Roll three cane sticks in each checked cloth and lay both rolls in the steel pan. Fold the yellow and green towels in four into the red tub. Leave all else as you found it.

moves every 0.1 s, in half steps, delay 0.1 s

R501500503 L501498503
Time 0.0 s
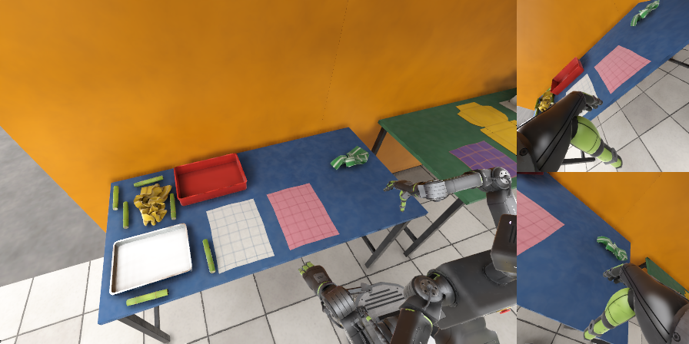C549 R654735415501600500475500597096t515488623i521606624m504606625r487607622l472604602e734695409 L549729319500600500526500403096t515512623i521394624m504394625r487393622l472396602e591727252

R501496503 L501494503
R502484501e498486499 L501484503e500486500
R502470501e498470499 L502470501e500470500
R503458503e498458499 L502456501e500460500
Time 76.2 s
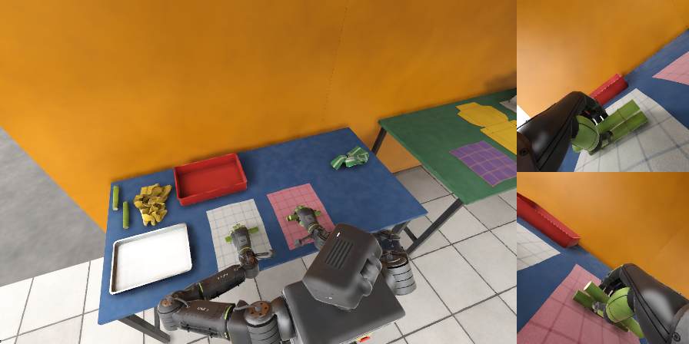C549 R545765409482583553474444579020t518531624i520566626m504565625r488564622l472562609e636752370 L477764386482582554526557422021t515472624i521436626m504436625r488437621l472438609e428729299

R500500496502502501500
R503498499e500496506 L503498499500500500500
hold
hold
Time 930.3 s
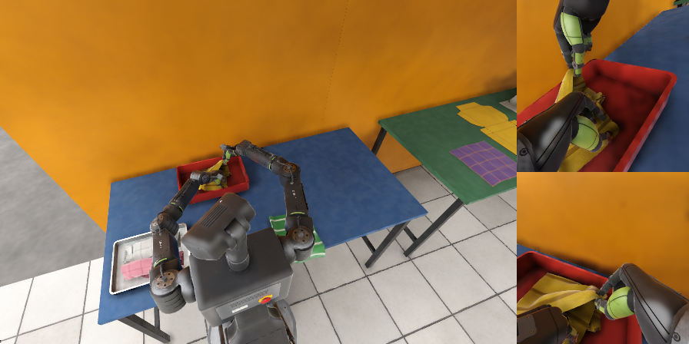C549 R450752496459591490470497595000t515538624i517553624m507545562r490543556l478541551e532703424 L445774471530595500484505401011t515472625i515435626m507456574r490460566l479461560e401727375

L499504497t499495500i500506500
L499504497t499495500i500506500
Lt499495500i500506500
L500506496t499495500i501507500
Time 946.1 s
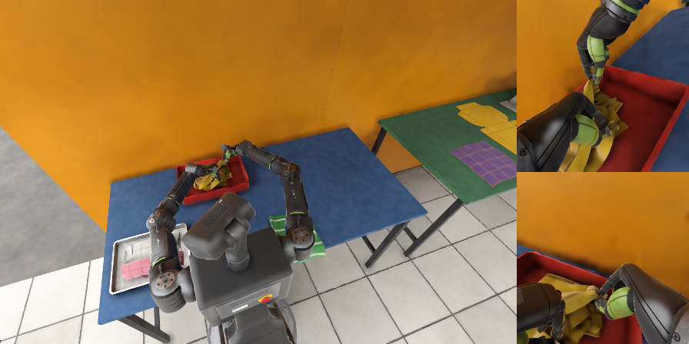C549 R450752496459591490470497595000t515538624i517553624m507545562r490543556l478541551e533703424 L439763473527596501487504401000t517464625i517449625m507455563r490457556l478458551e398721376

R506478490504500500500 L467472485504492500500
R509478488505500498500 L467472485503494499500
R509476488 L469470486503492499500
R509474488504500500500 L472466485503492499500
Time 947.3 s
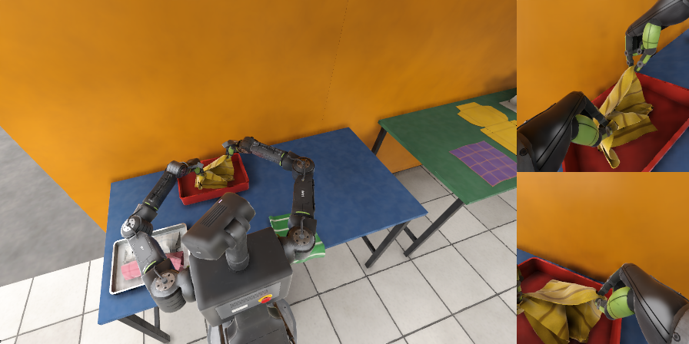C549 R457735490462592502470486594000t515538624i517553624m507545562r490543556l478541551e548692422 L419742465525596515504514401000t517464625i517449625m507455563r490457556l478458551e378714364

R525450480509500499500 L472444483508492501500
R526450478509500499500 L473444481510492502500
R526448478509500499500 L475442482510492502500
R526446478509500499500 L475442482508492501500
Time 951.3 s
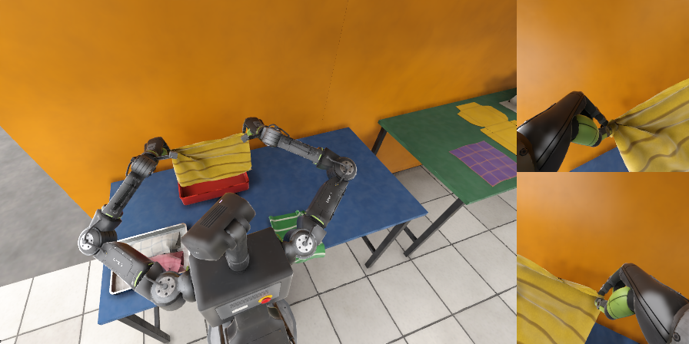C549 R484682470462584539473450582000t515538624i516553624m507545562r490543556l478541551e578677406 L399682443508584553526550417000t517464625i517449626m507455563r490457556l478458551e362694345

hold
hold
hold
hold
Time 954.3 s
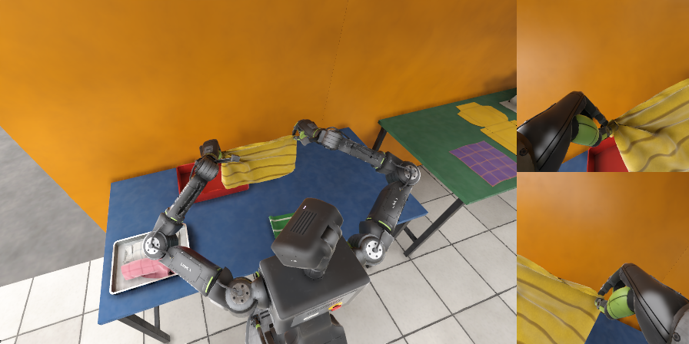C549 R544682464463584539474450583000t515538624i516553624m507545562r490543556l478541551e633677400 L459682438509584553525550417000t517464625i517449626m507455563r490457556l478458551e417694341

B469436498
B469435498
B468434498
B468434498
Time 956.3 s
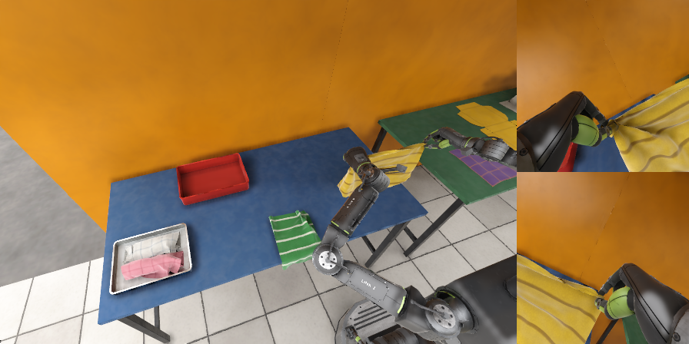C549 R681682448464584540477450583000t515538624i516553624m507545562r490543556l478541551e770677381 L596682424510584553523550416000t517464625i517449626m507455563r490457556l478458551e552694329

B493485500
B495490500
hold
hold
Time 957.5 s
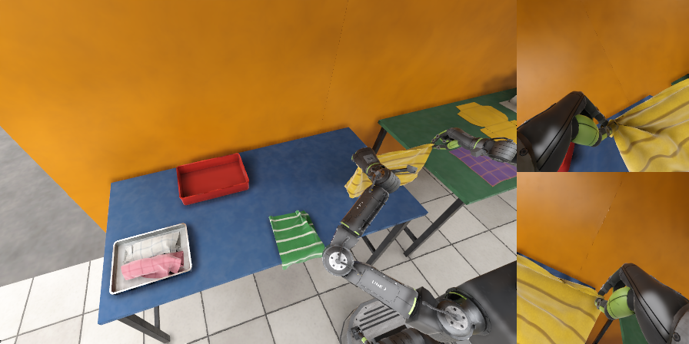C549 R688682448464584540477450583000t515538624i516553624m507545562r490543556l478541551e779677380 L602682424510584553523550416000t517464625i517449626m507455563r490457556l478458551e561694328

hold
hold
hold
hold
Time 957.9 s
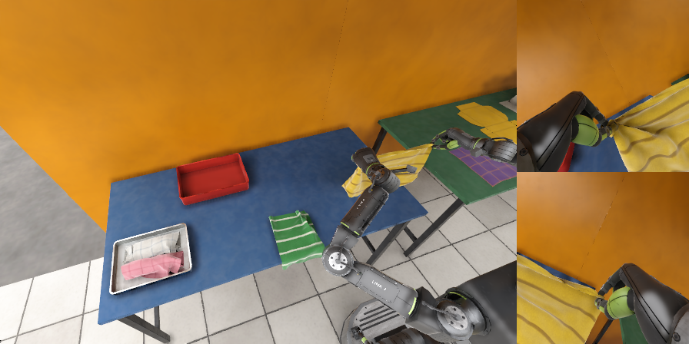C549 R687682448464584540477450583000t515538624i516553624m507545562r490543556l478541551e778677380 L602682424511584553523550416000t517464625i517449626m507455563r490457556l478458551e561694328

hold
hold
hold
hold
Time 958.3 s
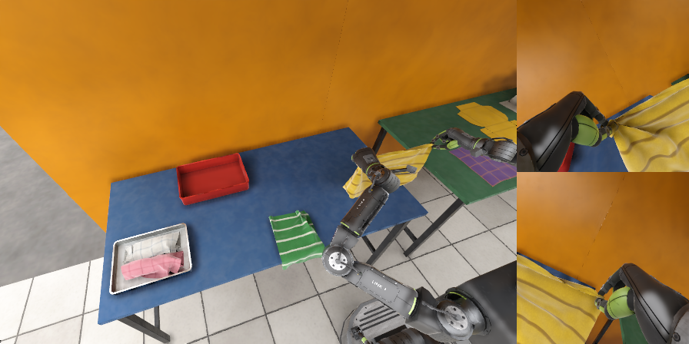C549 R687682448464584540477450583000t515538624i516553624m507545562r490543556l478541551e778677380 L602682424511584553523550416000t517464625i517449626m507455563r490457556l478458551e561694328

hold
hold
hold
hold
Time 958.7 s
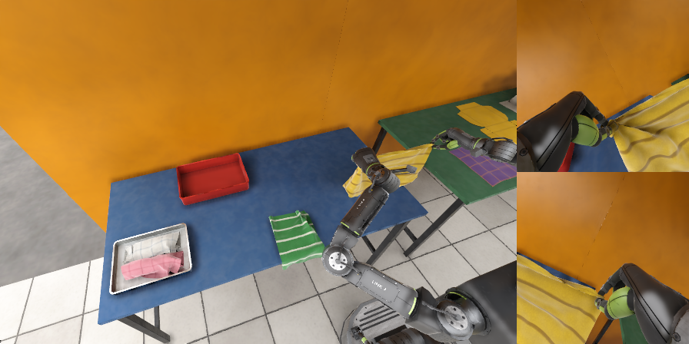C549 R687682448464584540477450583000t515538624i516553624m507545562r490543556l478541551e778677380 L602682424511584553523550416000t517464625i517449626m507455563r490457556l478458551e561694328

hold
hold
hold
hold
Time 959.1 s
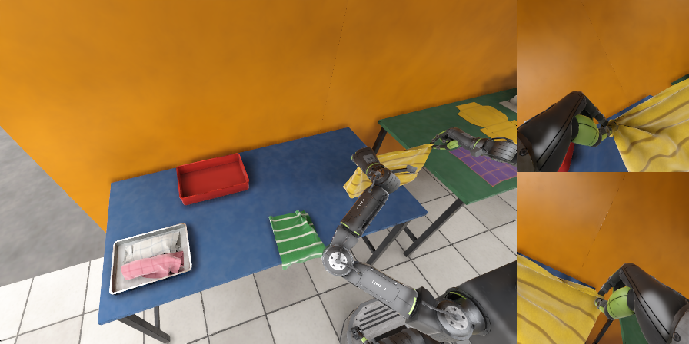C549 R687682448464584540477450583000t515538624i516553624m507545562r490543556l478541551e778677380 L602682424511584553523550416000t517464625i517449626m507455563r490457556l478458551e561694328

hold
hold
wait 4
R492504520 L492506516502504505500
R481512544503498499500 L482514534503508510500
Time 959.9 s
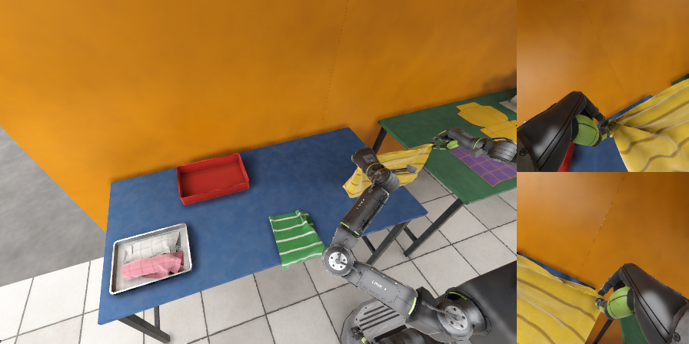C549 R687682449464584541477450583000t515538624i516553624m507545562r490543556l478541551e777677381 L602682425510584553521551416000t517464625i517449626m507455563r490457556l478458551e561695328

R476520555 L480520541502510511500
R477520553503498499500t502512496i502489496 L480520540504510512500
R481520548504498500500t502514495i503486495 L482520536506510513500
R483520543504498500500t502517493i503484493e474506518 L484520535506508513500
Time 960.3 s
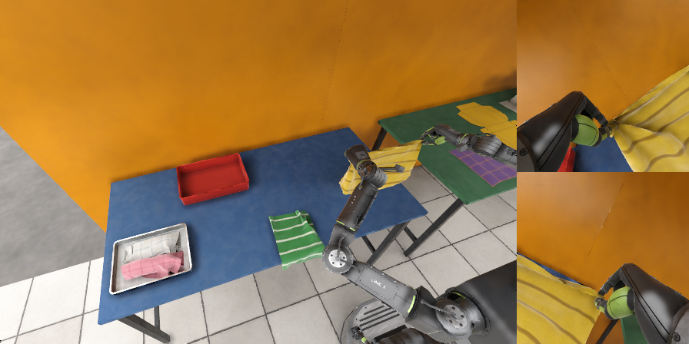C549 R682687460464584541475449582000t515538624i517553625m507545562r490543556l478541551e772678385 L597687433507584554511553416000t517464625i517449626m507455563r490457556l478458551e562697330

R484520541504498500500t502520492i503481491e472504517 L484520535504508512500
R485522544t502523491i503479490 L484524537504510512500
R484528545t502524490i503478489 L484528541502514511500
R483528545502500501500i504478489 L483528545502518511500
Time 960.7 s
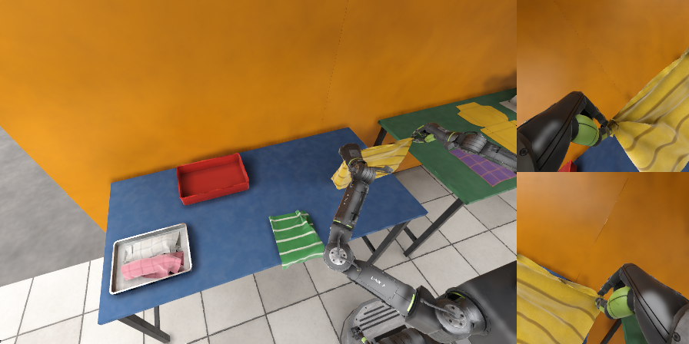C549 R679692470464583542474448581000t515538624i517553625m507545562r490543556l478541551e767680389 L594692442503583556500556417000t517464625i517449626m507455563r490457556l478458551e563699332

R484530545 L481530544501518513500
R486532542t502521492i503480491 L484532541503518514500
R490532531t503523490i504478489 L488532532503518514500
R495530519t502521492i503480491 L490530520501518513500
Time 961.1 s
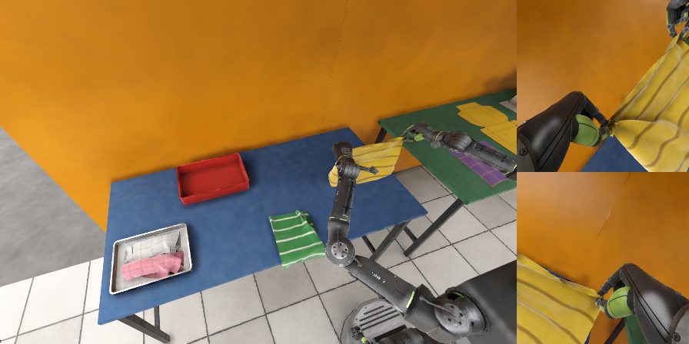C549 R675701481464583542473447581000t515539624i517553625m507545562r490543556l478541551e758684393 L590701453503583556481555419000t517464625i517449626m507455563r490457556l478458551e568702338

R497530507498500499500t501514495i502487495l500501499e486508508 L495528507498516510500
R501528498496500499500t501511496i501490496 L499528497496512505500
R503526493494500498500 L501528492496510505500
R504528491494500498500 L502528490496510505500
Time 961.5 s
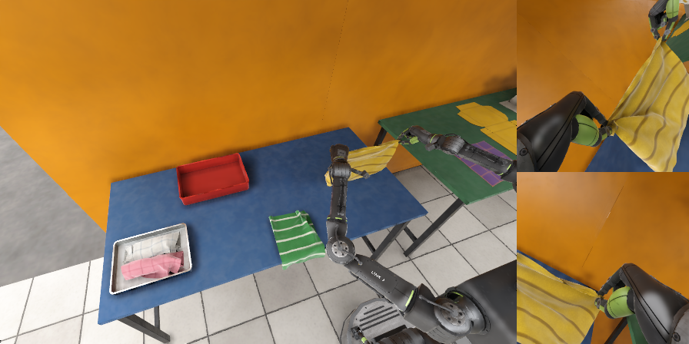C549 R675708482465584540473450582000t515538624i516553625m507545562r489543556l478542550e758686394 L589708453504584553469552420000t517464625i517449626m507455563r490457556l478458551e568704339

R504530491494500498500 L502530490494510504500
R504532489494500498500 L501530487494510504500
R505534483493500497500 L505532483494508504500
R507534477493500497500 L507536477493506502500
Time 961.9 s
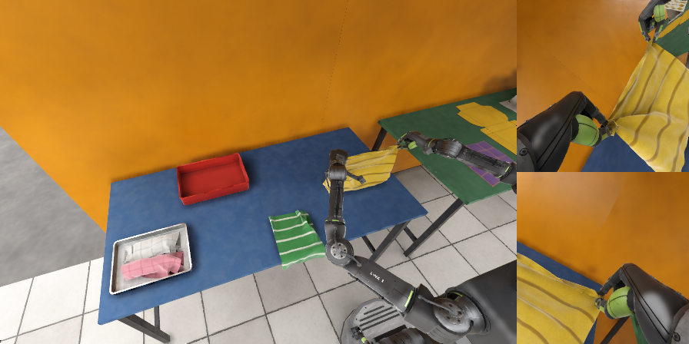C549 R676715479466587536472454584000t515538624i516553625m507545562r489543556l478542550e759689394 L590715451505587549462548421000t517464625i517449626m507455563r490457556l478458551e568708338

R509536471493500497500 L510540469491508501500e489512485
R512540464490500498500e519508495 L510540463491508501500e485514479
R514544458490500498500i502490496e523508492 L512542458491506501500e484518475
R513540460493500497500 L514540458492506499500e484516475
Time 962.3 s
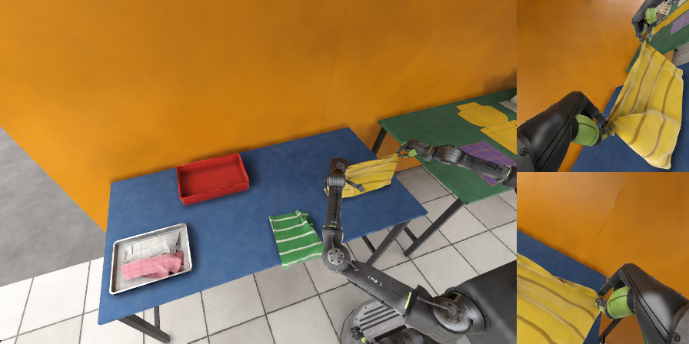C549 R678724472468590530472460587000t515538624i516553625m507545562r489543556l478542550e764691393 L592724444507590544458542420000t517464625i517449626m507455563r490457556l478458551e564711333

R508526473 L508526473
R504506491498500499500 L502506490
hold
hold
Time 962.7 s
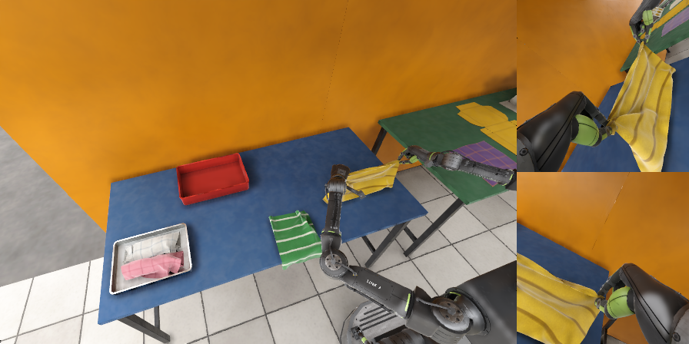C549 R679728469468590529471462588000t515538624i517553625m507545562r489543556l478542550e766692392 L593728440508591542457541420000t517464625i517449626m507455563r490457556l478458551e563712330

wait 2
L501496498
hold
L501496498
hold
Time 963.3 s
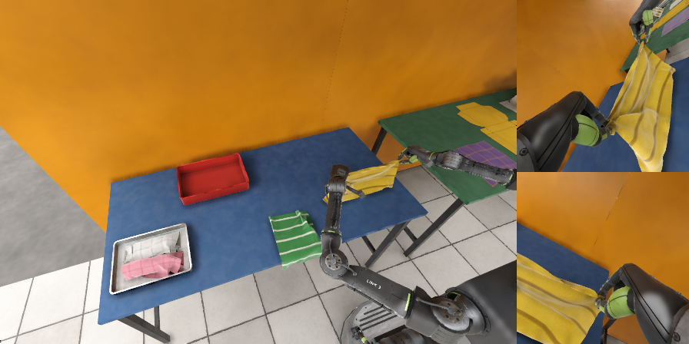C549 R679728469469591528471462588000t515538624i517553625m507545562r489543556l478542550e766692392 L593728440508591541457541420000t517464625i517449626m507455563r490457556l478458551e563712331

hold
hold
R506518479496500499500 L506518479497504501500
R513538460493500497500 L513538462493506502500
R517548455491500496500 L514548452490504498500
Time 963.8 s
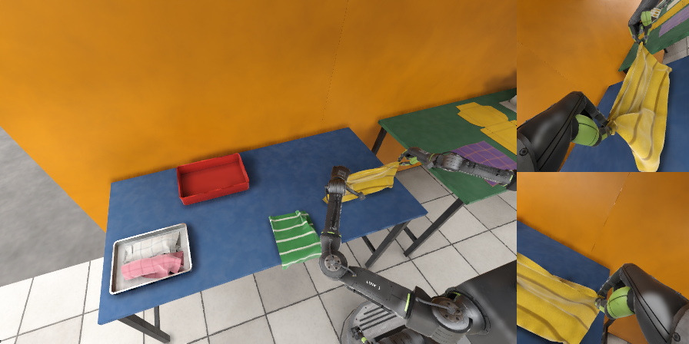C549 R680731466469591527471464589000t515538624i517553625m507545562r489543556l478542550e766692392 L594731438509591540455539420000t517464625i517449626m507455563r490457556l478458551e562713329

R516548455491500496500 L516546453491502496500
R516550453489500496500 L516550453488502498500
R517552451489500496500e519510490 L515552450488500498500
R517550451488500498500e520506488 L516552448489500496500
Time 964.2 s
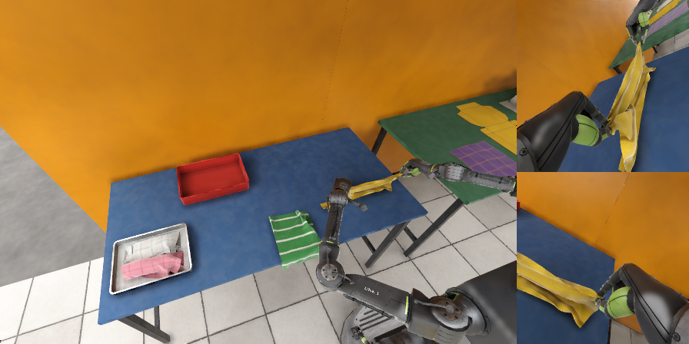C549 R683742456472594520470472591000t515538624i517553625m507545562r489543556l478542550e772696389 L597742428511594532454534418000t517464625i517449626m507455563r490457556l478458551e559717323

R515548450488500498500 L518548449489500496500e489514468
R517546451489500496500 L517546451489500496500e491506473
R517542451489498496500 L514540452489500496500
R517544451489500496500 L515544450489500496500
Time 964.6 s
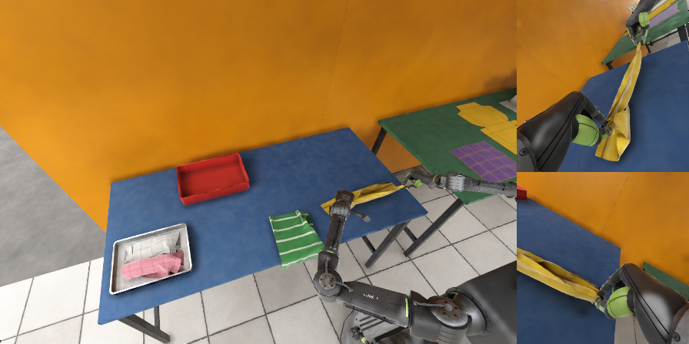C549 R687753445474596512469480593000t515538624i517553625m507545562r489543556l478542550e776698387 L601753417514596525456528415000t517464625i517449626m507455563r490457556l478458551e556719316

R516538453491500496500 L517536451493500497500
R517536451493500497500 L517534451492502499500
R517534451493500497500 L518534449492502499500
R516532453493500497500 L515532450493500497500
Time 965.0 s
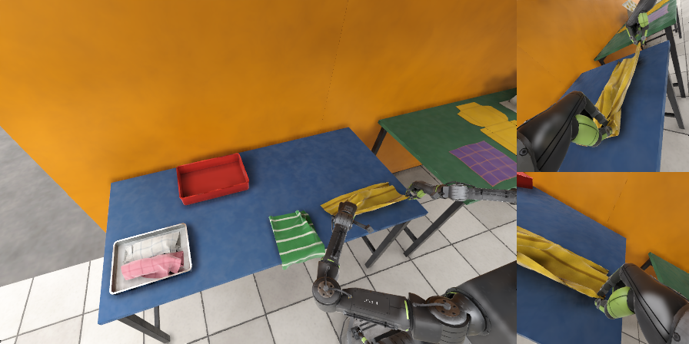C549 R690762434476597505469487594000t515538624i517553625m507545562r489543556l478542550e780701384 L604761406515597518456523414000t517464625i517449626m507455563r490457556l478458551e555721309

R516530455493500497500 L516528455493500497500
R515526456493500497500 L515524456493500497500
R513522460493498497500 L513520460493500497500
R513518462493498497500 L511518461493500497500
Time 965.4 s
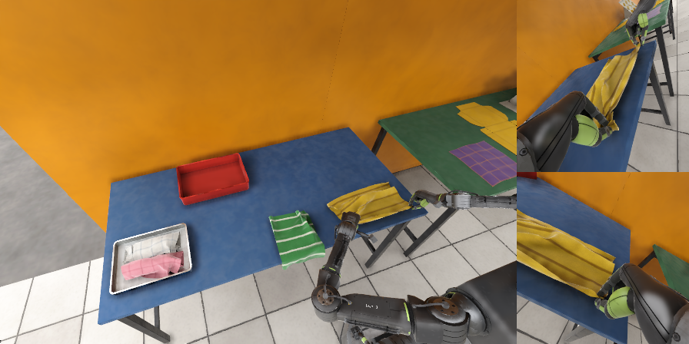C549 R694768425478598500469493595000t515538624i517553625m507545562r489543556l478542550e783704381 L608768396517598513456520412000t517464625i517449626m507455563r490457556l478458551e553722303

R513514466 L512516464494500498500
R510514468496500500500 L511514466496500499500
R510512468 L510512469496500499500
R509510471496500499500 L509512471
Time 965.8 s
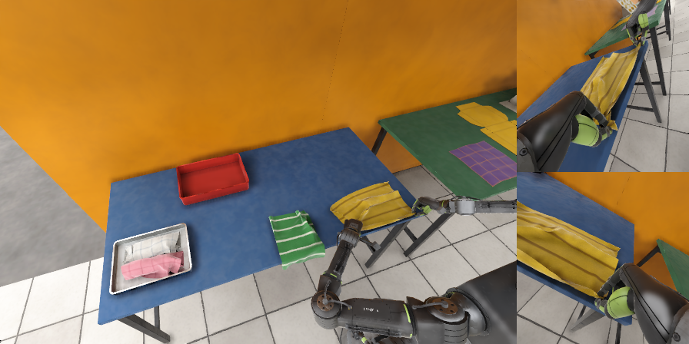C549 R696772416479598496468497595000t515538624i517553625m507545562r489543556l478542550e787706378 L610772388519598509457517411000t517464625i517449626m507455563r490457556l478458551e552722298

R508510473 L508510473496500499500
R509506476496500499500 L509508476
R508504480 L508504480496500499500
R505500487498500499500 L505500487
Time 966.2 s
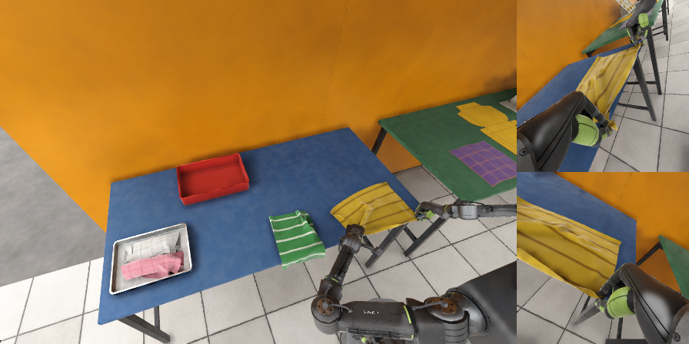C549 R698774412480598494468499595000t515538624i517553625m507545562r489543556l478542550e788706377 L612774383520598508457516411000t517464625i517449626m507455563r490457556l478458551e552722295

L500498494
hold
hold
hold
hold
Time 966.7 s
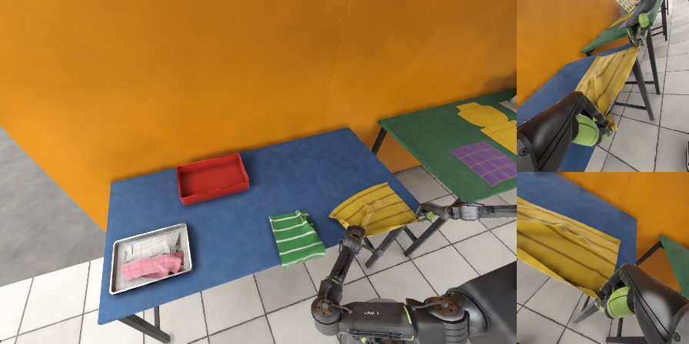C549 R698774411480598493468500595000t515538624i517553625m507545562r489543556l478542550e788706376 L612774382520598507457515411000t517464625i517449626m507455563r490457556l478458551e552722294

L502498501
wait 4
Rt501510497i501492497m500500501r500500501l501499501
R501498496t501500499i500502499m500498503r500500503
Rt500488500i498514500m499500506r501496506l501498504
R502498494t500484500i498519500m499499510r500497508l501498508
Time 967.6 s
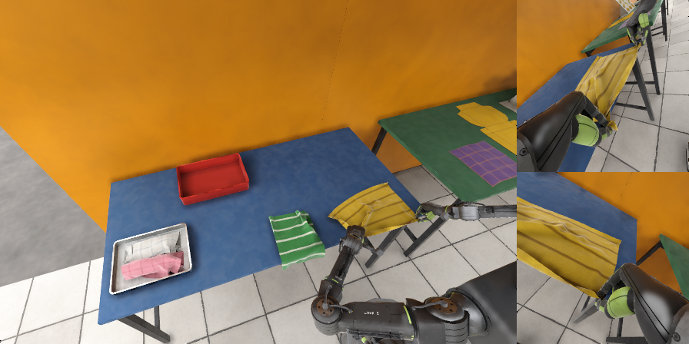C549 R698774411480598493468500595000t515538624i517553625m507545563r490543557l478542551e788706376 L612774382520598507457515411000t517464625i517449626m507455563r490457556l478458551e552722295

Rt500484501i498518501l501498507
R501498496t500491500i499509500r500500504
R501498496t500497500i500502500m500500502r500500502l500500502
R502498494l500500501
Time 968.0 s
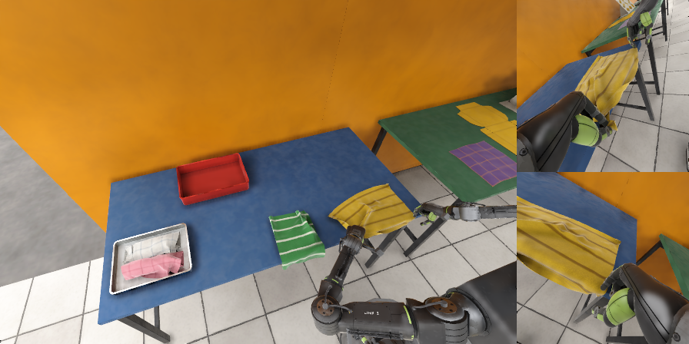C549 R699774410480598493468500595021t515522624i515573625m506543573r490540565l479539558e789706376 L612774382520598507457515411000t517464625i517449626m507455563r490457556l478458551e552722295

Rm500500501r500500501
R501498496
hold
hold
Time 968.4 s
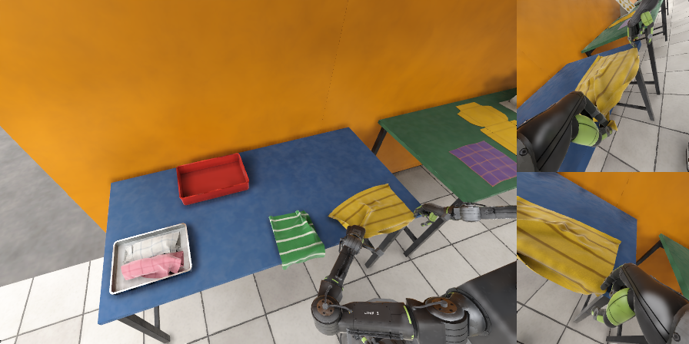C549 R699774409480598493468500595021t515521624i515572625m506543574r490540566l479539559e789706376 L612774382520598507457515411000t517464625i517449626m507455563r490457556l478458551e552722295

hold
R501482496
R501464496
R500442496502498501500e507476494
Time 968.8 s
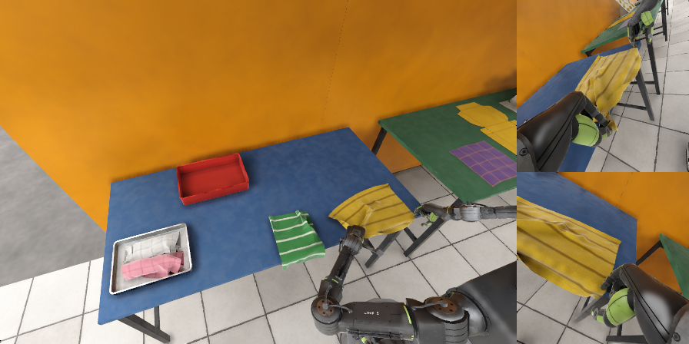C549 R699772409480598493468500595021t515521624i515572625m506543574r490540566l479539559e790705375 L612774382520598507457515411000t517464625i517449626m507455563r490457556l478458551e552722295

R494430498502496501500e505470498
R475436510504488501500e490476509
R453452520506484502500e472482528
R439466525506484502500
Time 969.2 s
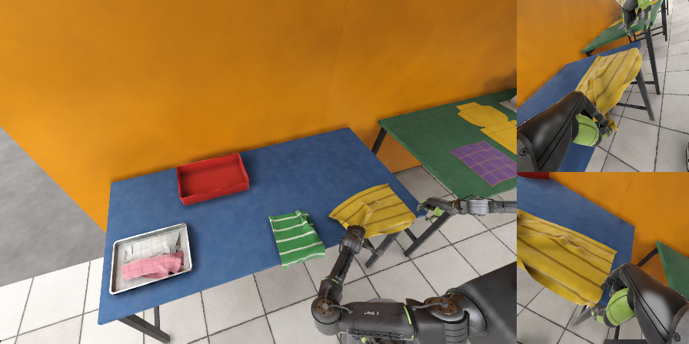C549 R697760410479598494464498593021t515521624i515572625m506543574r490540566l479539559e790701375 L612774382520598507457515411000t517464625i517449626m507455563r490457556l478458551e552723295

R432472527504486501500
R430478526504488501500
R430482526504488501500
R430484524503488503500
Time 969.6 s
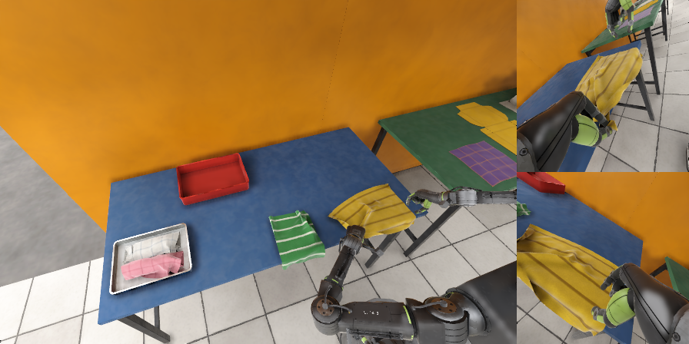C549 R682754416479598495454495589021t515521624i515572625m506543574r490540566l479539559e779698385 L612774382520598507457515411000t517464625i517449626m507455563r490457556l478458551e552722295

R429486522505490504500e442490533
R428488519506490502500 Le499492504
R427490517504488501500 L501498498
R426492514503486503500
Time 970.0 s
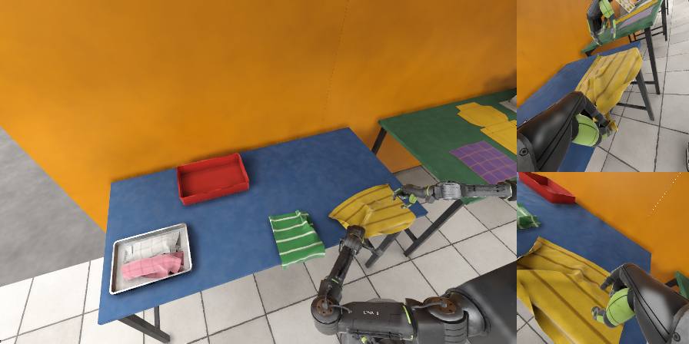C549 R667752422478598496447492584021t515521624i515572625m506543574r490540566l479539559e765696392 L612774382520598507457515411000t517464625i517449626m507455563r490457556l478458551e552722295

R426496508504486501500
R424498503502484501500
R423500498500482500500
R423502498498482499500
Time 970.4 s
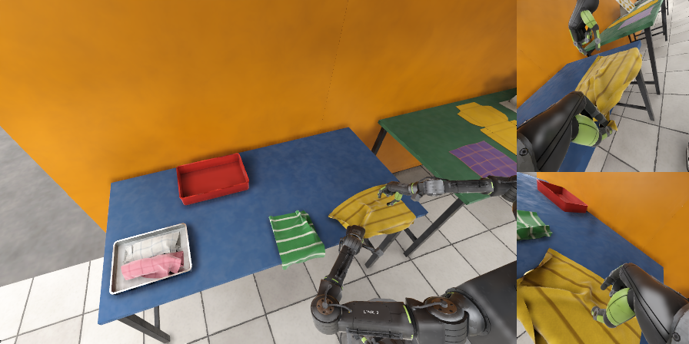C549 R650751424478597495438491578021t515521624i515572625m506543574r490540566l479539559e751696398 L612774382520598507457515411000t517464625i517449626m507455563r490457556l478458551e552721295

R426504497499484497500e425500510
R426508497499484497500e425498505
R425510494498482499500
R426512493498484499500
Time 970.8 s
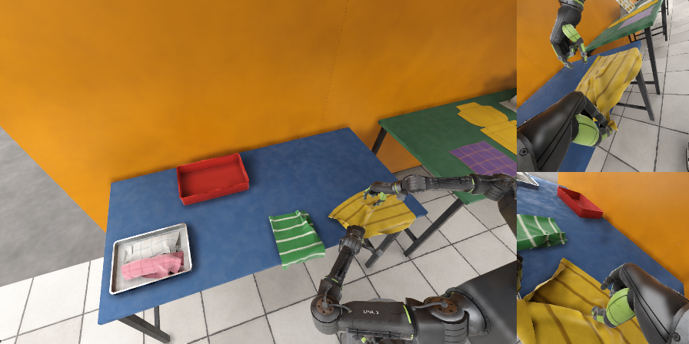C549 R631753424482598490427493568021t515521624i515572625m506543574r490540566l479539559e730697400 L612774382520598507457515411000t517464625i517449626m507455563r490457556l478458551e552722295

R428512491498484499500
R429516490500484500500
R432518488500486500500
R439518487498488499500
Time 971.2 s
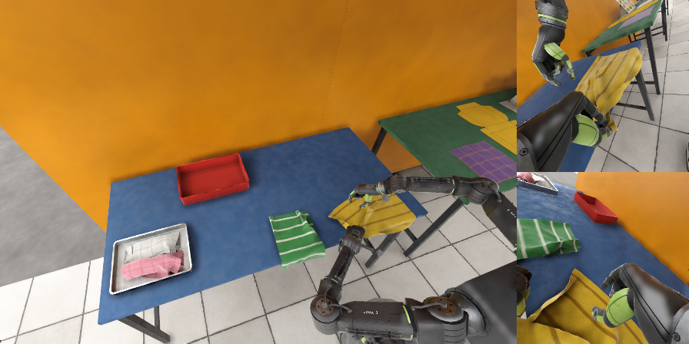C549 R614757422484598486419495558021t515521624i515572625m506543574r490540566l479539559e714702398 L612774382520598507457515411000t517464625i517449626m507455563r490457556l478458551e552721295

R451516487498488499500
R463512490500492500500
R475508492502494501500e464504488
R489504496e481498493
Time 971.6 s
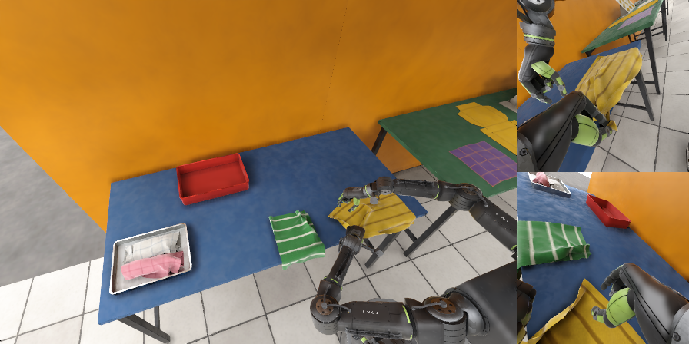C549 R604760420486598484415497552021t515521624i515572625m506543574r490540566l479539559e705706395 L612774382520598507457515411000t517464625i517449626m507455563r490457556l478458551e552722295

R499498497500500500500e495500496
hold
hold
hold
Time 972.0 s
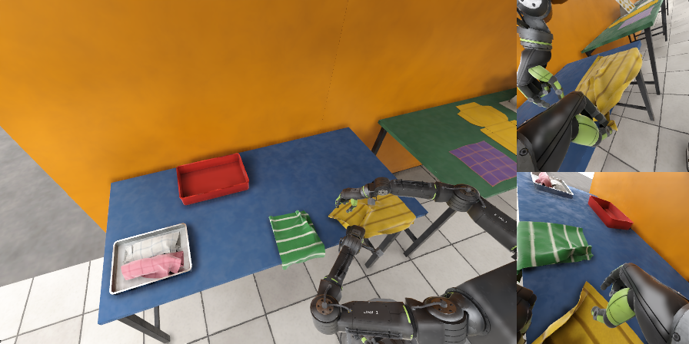C549 R603761420487598484414497551021t515521624i515572625m506543574r490540566l479539559e703706394 L612774382520598507457515411000t517464625i517449626m507455563r490457556l478458551e552721295

R503498499
Rt500498500i500502500
R498500499500502500500
R494502500500504500500
R487506499500506500500
R485510501501510498500
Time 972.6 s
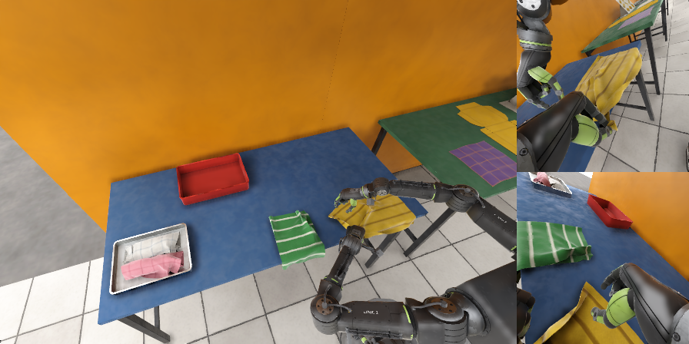C549 R601762420486598484415497553024t515520624i515574625m506543574r490540566l479539559e700706393 L612774382520598507457515411000t517464625i517449626m507455563r490457556l478458551e552721295

R485512501501510498500e473514487
R485512501500510500500e477522487
R487514501500512500500e477520487
R489514500503512499500e479514488
